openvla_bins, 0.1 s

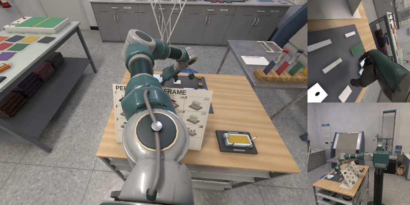R 100 -129 838, 9 32 94, -96 29 -1, 46, tips 15 5 124, 15 88 126, 6 43 74, -10 40 66, -22 39 59. Base. Head -86 50. Camera 640, 0 -64 -77

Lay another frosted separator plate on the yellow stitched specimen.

115 120 134 124 130 141 121 128 128 128 128 128 128 128 128 128 128 128 128 128 128 128 128 128 128 128 128
